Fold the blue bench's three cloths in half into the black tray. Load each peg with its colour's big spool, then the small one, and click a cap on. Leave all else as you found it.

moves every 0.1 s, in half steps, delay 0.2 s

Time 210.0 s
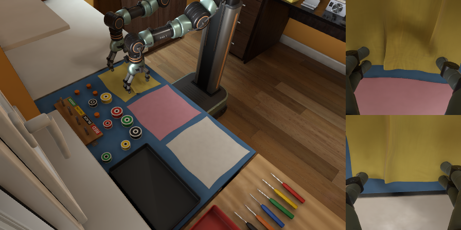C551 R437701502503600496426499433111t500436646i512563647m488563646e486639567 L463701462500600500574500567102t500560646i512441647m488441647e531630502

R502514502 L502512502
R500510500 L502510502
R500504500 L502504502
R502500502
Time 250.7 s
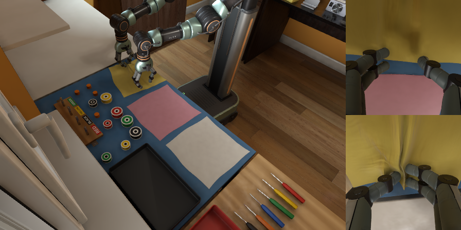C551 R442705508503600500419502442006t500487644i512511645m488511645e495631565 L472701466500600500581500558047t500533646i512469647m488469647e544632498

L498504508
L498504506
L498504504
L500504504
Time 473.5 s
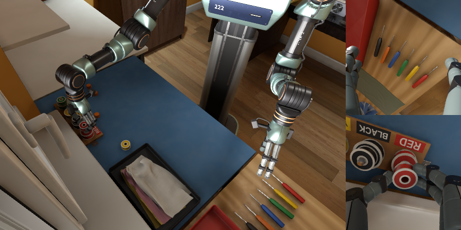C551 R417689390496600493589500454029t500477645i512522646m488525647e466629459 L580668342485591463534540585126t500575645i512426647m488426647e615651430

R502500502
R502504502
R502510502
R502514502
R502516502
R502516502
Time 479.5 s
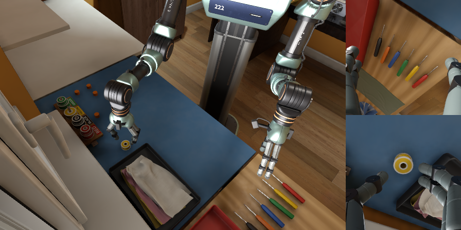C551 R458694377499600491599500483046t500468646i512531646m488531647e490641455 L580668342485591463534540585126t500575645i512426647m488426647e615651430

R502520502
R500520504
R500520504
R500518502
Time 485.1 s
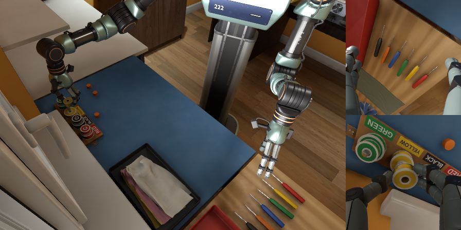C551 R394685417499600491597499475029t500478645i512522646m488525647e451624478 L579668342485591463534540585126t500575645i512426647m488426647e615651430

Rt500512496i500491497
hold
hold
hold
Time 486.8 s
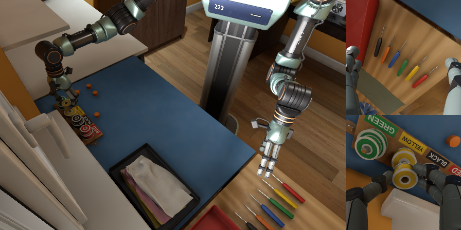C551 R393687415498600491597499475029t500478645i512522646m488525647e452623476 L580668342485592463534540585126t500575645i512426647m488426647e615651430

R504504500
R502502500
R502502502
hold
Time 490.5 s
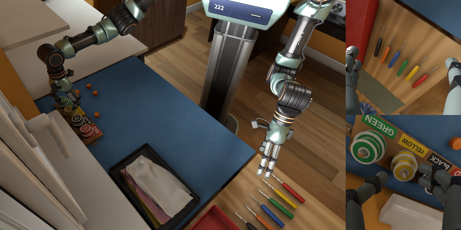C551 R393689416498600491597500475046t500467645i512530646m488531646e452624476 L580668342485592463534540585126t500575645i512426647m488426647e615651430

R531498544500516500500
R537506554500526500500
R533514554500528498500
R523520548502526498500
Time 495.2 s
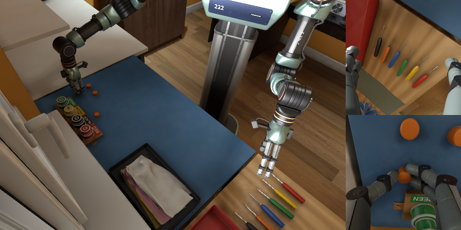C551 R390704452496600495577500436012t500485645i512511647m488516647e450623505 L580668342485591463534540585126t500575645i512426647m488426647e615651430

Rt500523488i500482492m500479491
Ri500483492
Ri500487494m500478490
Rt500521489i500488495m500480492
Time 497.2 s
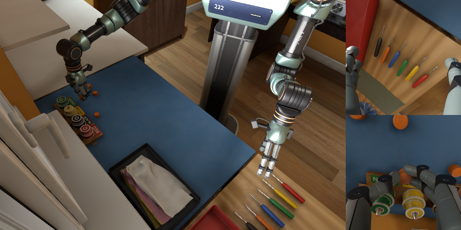C551 R402694434496600495583500444008t500487644i512508645m488517646e453627500 L580668342485591463534540585126t500575645i512426647m488426647e615651430

R484466461500492500500t500514494i500494499
R480478461500490500500
R474488462500492500500
R474492466500492500500
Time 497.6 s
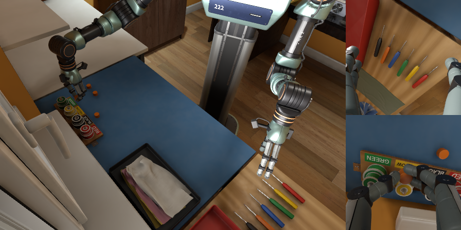C551 R400686425497600494586500449008t500487644i512508645m488517646e452626491 L580668342485591463534540585126t500575645i512426647m488426647e614651430

R478496473
R485500481
R493502490
hold
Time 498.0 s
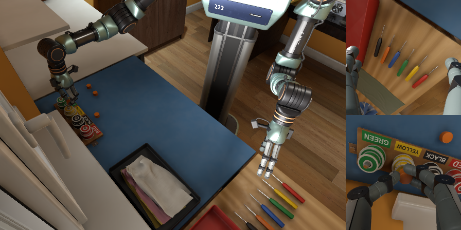C551 R395685418498600494589499454008t500487645i512508646m488517646e452624479 L579668342485592463534540585126t500575645i512426647m488426647e614651430

R500498502500500502500
R502498502
hold
hold
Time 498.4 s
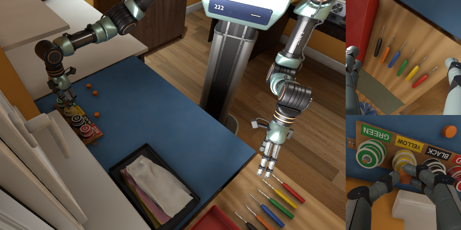C551 R393685416497600494589500454008t500487645i512508646m488517646e452623476 L580668342485591463534540585126t500575645i512426647m488426647e615651430

R502498500502500498500
R500498500504500494500
R500498498506500492500
R502500498507500490500
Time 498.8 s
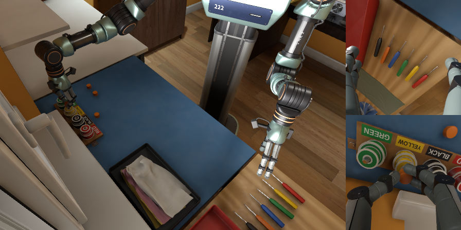C551 R393686416498600495589499454008t500487645i512508646m488517646e452623475 L580668342485591463534540585126t500575645i512426647m488426647e615651430

R502502500506500492500
R502500500
R504502500
R504502502
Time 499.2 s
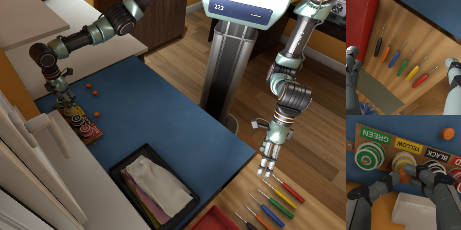C551 R393686416504600500588496453008t500487645i512508646m488517646e451619468 L580668342485592463534540585126t500575645i512426647m488426647e615651430

R502504502i500495497m500482492
R502504502
R504502500
R504502502
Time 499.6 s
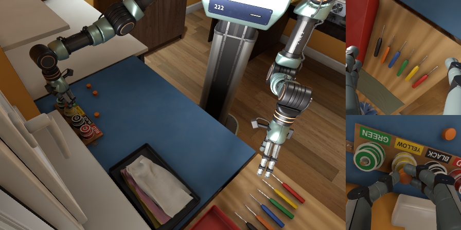C551 R393688416504600500588496454008t500487645i512508646m488517646e451618467 L580668342485591463534540585126t500575645i512426647m488426647e615651430

hold
hold
hold
hold
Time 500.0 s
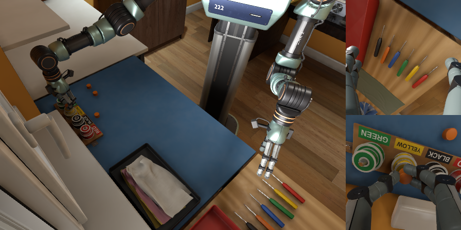C551 R393689416504600500588496454008t500487645i512508645m488517646e452619467 L580668342485592463534540585126t500575645i512426647m488426647e615651430

R502498502
R502500502
R504500500i500496499
R504500500
R502502502
R502502502
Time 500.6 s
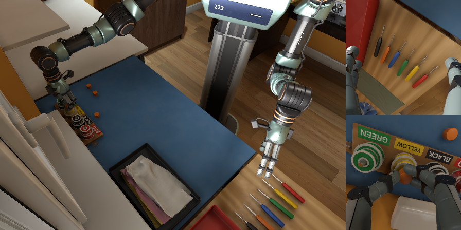C551 R393689416504600500588496453008t500487645i512508646m488517646e452618466 L580668342485591463534540585126t500575645i512426647m488426647e615651430

R502504502
hold
R502504502
hold
hold
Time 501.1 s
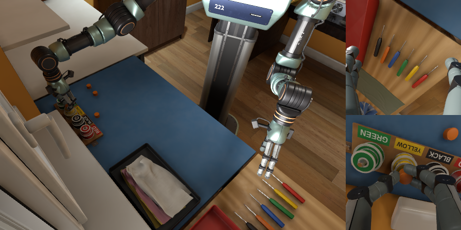C551 R393689416504600499588496453008t500487645i512509646m488517646e452618466 L580668342485591463534540585126t500575645i512426647m488426647e615651430

R504506502
hold
R502508502
R502510502
hold
R504510500
hold
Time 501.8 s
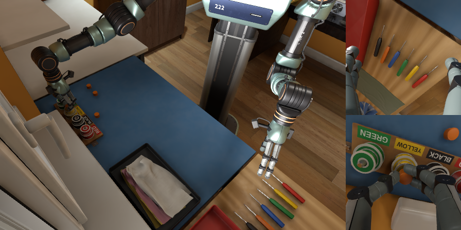C551 R393690416504600499588496453008t500487645i512508646m488517646e452618465 L580668342485591463534540585126t500575645i512426647m488426647e615651430

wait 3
R502512502
hold
hold
R504514500
hold
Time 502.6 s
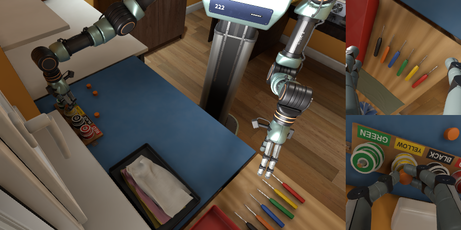C551 R393690416504600499588497453008t500487645i512508646m488517646e452618465 L580668342485591463534540585126t500575645i512426647m488426647e614651430

hold
R502512500
R502510500
R504508500
R504506502
R502504502
R502502500
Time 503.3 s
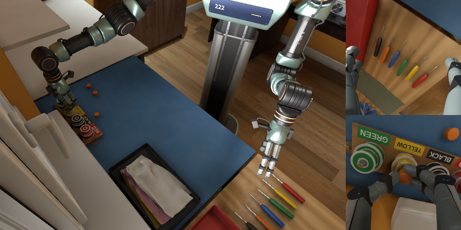C551 R393690416504600500588497453008t500487645i512508646m488516646e452618465 L580668342485591463534540585126t500575645i512426647m488426647e614651430

R504500500
R504498500
hold
R502496500
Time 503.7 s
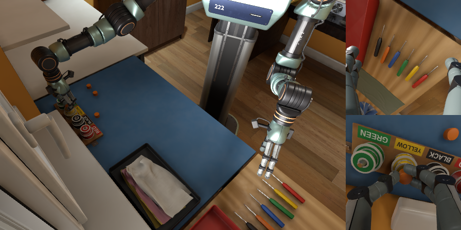C551 R393690416504600500588497453008t500487645i512508646m488516646e452618466 L580668342485591463534540585126t500575645i512426647m488426647e615651430

hold
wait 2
R504494500
hold
hold
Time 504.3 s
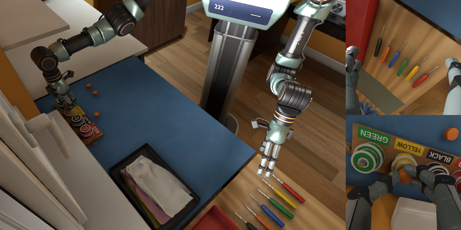C551 R393689416504600500588496454008t500487645i512509646m488516646e452618466 L580668342485591463534540585126t500575645i512426647m488426647e615651430

hold
Rt500508497i500498499m500490496
Rt500501500i500499500m500499500
Rt500499500i500502500m500502500
R502494502t500497500i500503500m500503500
Rt500497500i500504500m500504500
Rt500492500i500513500m500508500
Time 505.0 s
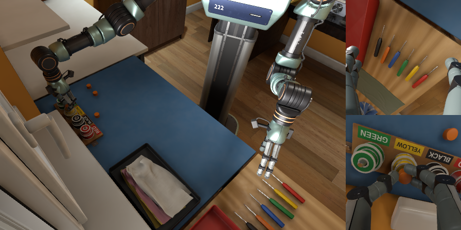C551 R393689416504600500588496453012t500485646i512509646m488518646e452618466 L580668342485591463534540585126t500575645i512426647m488426647e615651430

Rt500490500i500518500m500510500
Ri500516500m500506500
Rt500495500i500507500m500501500
hold
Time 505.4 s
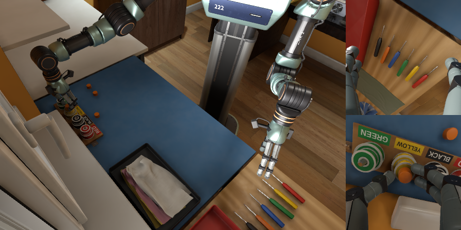C551 R393689416504600500588496454031t500476646i512523646m488526646e452618466 L580668342485592463534540585126t500575645i512426647m488426647e615651430

hold
Ri500499500
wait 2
R504492500t500499500
R504486500
R504478502
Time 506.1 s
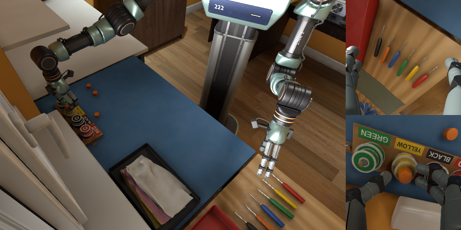C551 R393689416504600500588496453036t500473646i512526646m488526646e452618466 L580668342485592463534540585126t500575645i512426647m488426647e615651430

R506474506
R509480513500504502500
R517490519498510504500
R528496532498520506500
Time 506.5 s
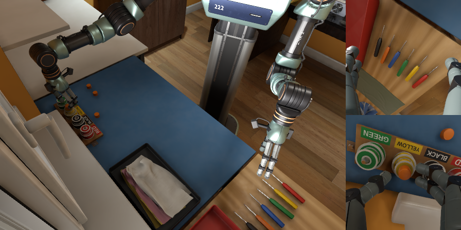C551 R393685416504600500588496453037t500472646i512526646m488526646e451619468 L580668342485592463534540585126t500575645i512426647m488426647e615651430

R535500542496528508500
R535504546496530508500
R531508544496532506500
R525516542496534506500
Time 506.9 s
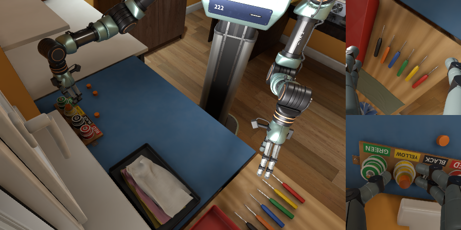C551 R398685422499600498581500442037t500472646i512526646m488526646e452625483 L580668342485592463534540585126t500575645i512426647m488426647e615651430

R523524544496536504500
R521528547496538504500
R517526547496538504500
R513524545496536502500
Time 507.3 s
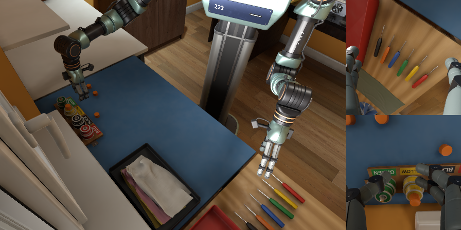C551 R403689431493600496564501423037t500472646i512526646m488526646e452627500 L580668342485592463534540585126t500575645i512426647m488426647e615651430

R511522545498536502500
R507520547498536502500
R503518546500534502500
R499516546500532500500
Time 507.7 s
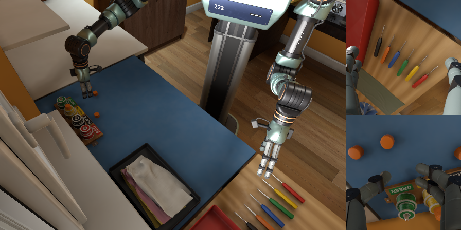C551 R406694441490599496541500409037t500472646i512526646m488526646e452624511 L580668342485591463534540585126t500575645i512426647m488426647e615651430

R497514546500530500500
R495508542500526502500
R494504538500524502500
R494500536500520502500
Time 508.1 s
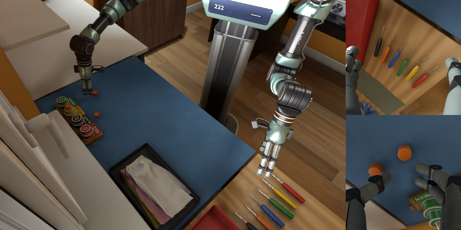C551 R406699451488599498518500402037t500472646i512526646m488526646e451619518 L580668342485592463534540585126t500575645i512426647m488426647e615651430

R494500534500518500500
R492498530500514500500
R492498528500512500500
R493498520500508502500
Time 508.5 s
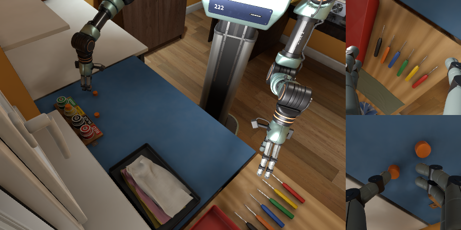C551 R404700458487599500502500400037t500472646i512526646m488526646e449614523 L580668342485591463534540585126t500575645i512426647m488426647e615651430

R495498512
R500498506500502500500
hold
hold
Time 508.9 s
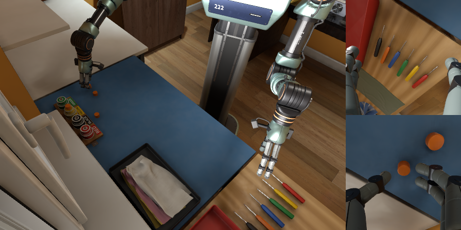C551 R402700462487599500496500400037t500472646i512526646m488526646e448610524 L580668342485591463534540585126t500575645i512426647m488426647e615651430

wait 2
R504502500
R504508502
R504512502
R502512502
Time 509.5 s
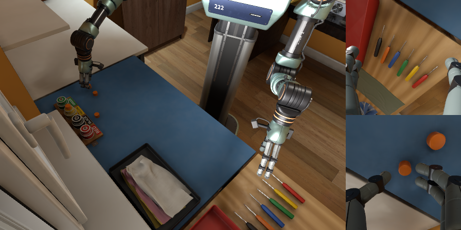C551 R402700462487599501495500400037t500472646i512526646m488526646e448611524 L580668342485591463534540585126t500575645i512426647m488426647e615651430

R504512502
R504508502
R502504502
hold
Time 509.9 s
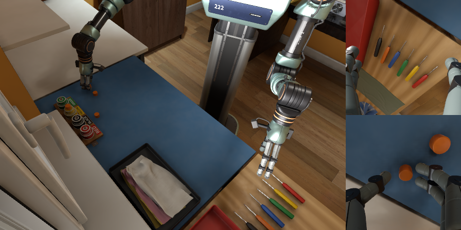C551 R402704463487599501495500400037t500472646i512526646m488526646e450614524 L580668342485592463534540585126t500575645i512426647m488426647e615651430

hold
hold
Rt500505500i500496501m500496501
hold
Rt500505500i500495500m500496500
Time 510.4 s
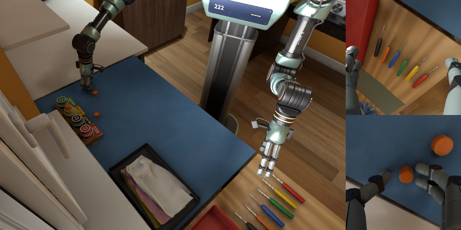C551 R402704463487599501495500400036t500472646i512526646m488526646e450615524 L580668342485591463534540585126t500575645i512426647m488426647e615651430

Rt500505500i500494500m500494500
Rt500505500i500493500m500494500
Rt500505500i500494500
Rt500505500i500493499m500494500
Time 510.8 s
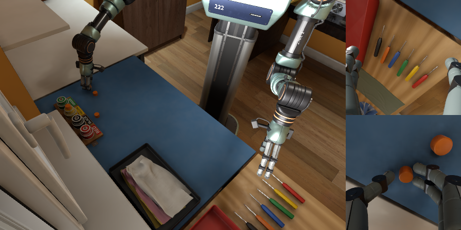C551 R402704463487599500495500400025t500479646i512522647m488520647e450615524 L580668342485592463534540585126t500575645i512426647m488426647e615651430

Rt500505500i500493499m500494500
Rt500505500i500493499m500494500
Rt500500499m500499500
Rt500504498i500497499m500496498
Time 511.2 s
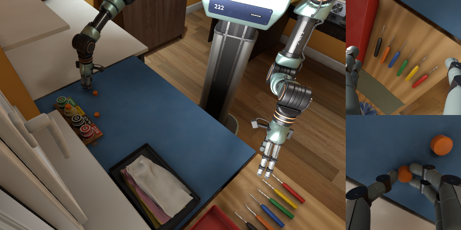C551 R402704463487599500495500400015t500484646i512517647m488515647e450615524 L580668342485592463534540585126t500575645i512426647m488426647e615651430

Rt500509496i500494497m500492496
Rt500514494i500491496m500489495
Rm500490496
Rt500513495
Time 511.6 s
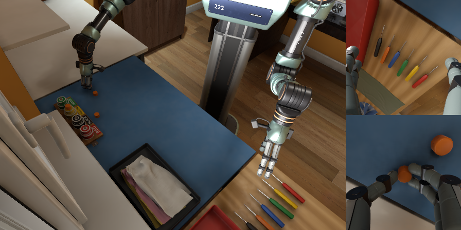C551 R402704463487599501495500400013t500485645i512515646m488514646e450615524 L580668342485592463534540585126t500575645i512426647m488426647e615651430

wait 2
R502494500
R502490498
R502484498
R502482498
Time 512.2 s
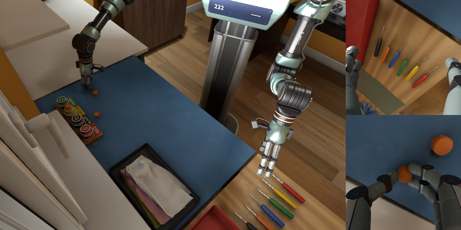C551 R402704463487599501495500400012t500485645i512515646m488513646e450615524 L580668342485592463534540585126t500575645i512426647m488426647e615651430

R500484492
R497490484500504500500
R490494471500508500500
R484494461500512500500
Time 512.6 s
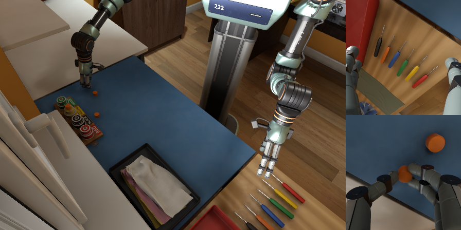C551 R402701461487599501495500400012t500485645i512515646m488513646e449613524 L580668342485591463534540585126t500575645i512426647m488426647e615651430

R487494453500514500500
R489492453500516502500t500509497i500494498m500494498
R497484452500518502500
R503476452500518502500
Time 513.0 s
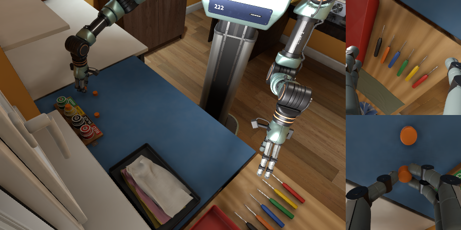C551 R399701453488599502486500401012t500485645i512515646m488513646e451621515 L579668342485592463534540585126t500575645i512426647m488426647e615651430

R505470454500518500500
R503466456500518500500
R492460461500518500500
R482456469500516502500
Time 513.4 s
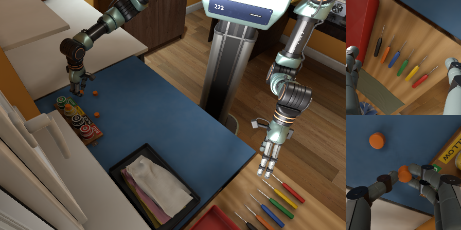C551 R399696443488599504473500404012t500485645i512515646m488514646e453626505 L580668342485591463534540585126t500575645i512426647m488426647e615651430

R476456470500516502500
R474460470500514500500
R470474472500512500500
R466486474500510500500
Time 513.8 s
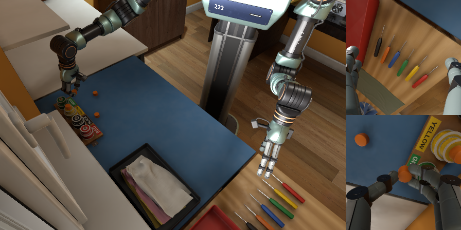C551 R394687435488599505461500408012t500485645i512515646m488514646e452626496 L580668342485591463534540585126t500575645i512426647m488426647e615651430

R463492482500508500500t500510496m500493498
R461494486500506502500t500509496
R469498490
R481500491t500510496
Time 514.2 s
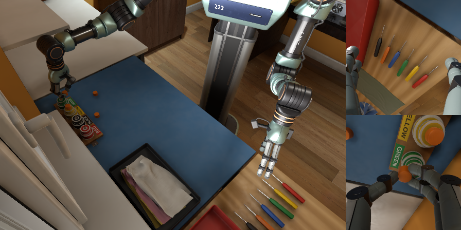C551 R386685430489599506454500411012t500485645i512515646m488514647e450623483 L579668342485592463534540585126t500575645i512426647m488426647e615651430

R492500494t500509496
R498500496
hold
hold
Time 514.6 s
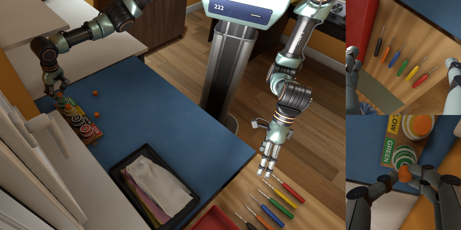C551 R382686428489599506454500411012t500485645i512516646m488514647e450620476 L580668342485591463534540585126t500575645i512426647m488426647e615651430

hold
R504498502502500500500
hold
R504500500504500500500
R502502500
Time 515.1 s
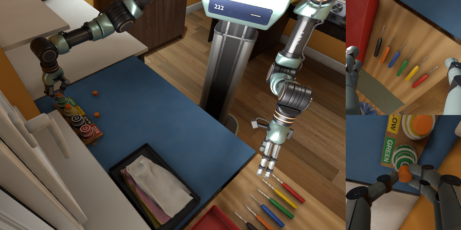C551 R382686428488599507454501411012t500485645i512516646m488514647e450620476 L580668342485591463534540585126t500575645i512426647m488426647e615651430

R502504500504500500500
R504504502
R504502502
R502500502
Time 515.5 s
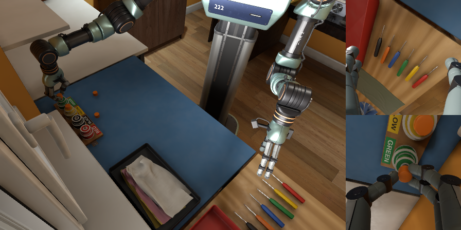C551 R382687428489599510454503411012t500485645i512516646m488514647e450620473 L580668342485592463534540585126t500575645i512426647m488426647e615651430

R502502500
R502502500
R504502502
R504500502
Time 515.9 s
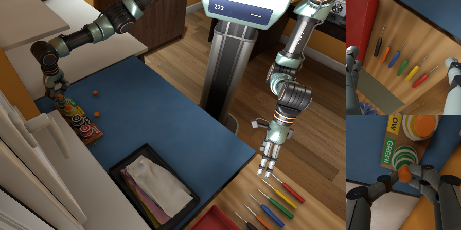C551 R382688428488599510454503411012t500485645i512516646m488514647e450620472 L580668342485591463534540585126t500575645i512426647m488426647e615651430

hold
hold
Rt500510496i500492497m500491496
R504500500t500514494i500490496m500488495
Ri500489496
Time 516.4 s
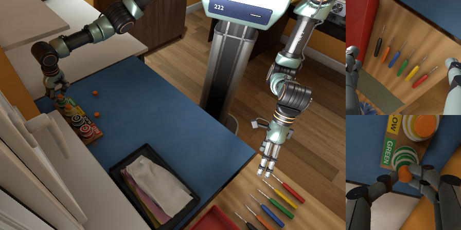C551 R382689428488599510454503411012t500485645i512516646m488514647e451620472 L580668342485591463534540585126t500575645i512426647m488426647e615651430

R502502502
R502502502
R504502500
R504504500t500516493i500488496m500487495
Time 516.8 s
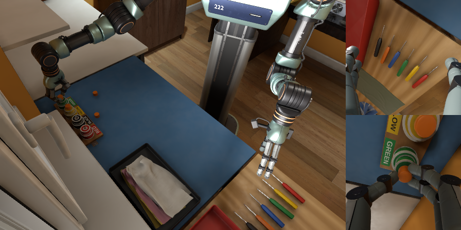C551 R382690428488599510454503411011t500486645i512515646m488513646e451620472 L579668342485591463534540585126t500575645i512426647m488426647e615651430

R504506502t500518491i500487495m500486494
R504508502t500520490i500485494m500484493
R504510502
R504512500
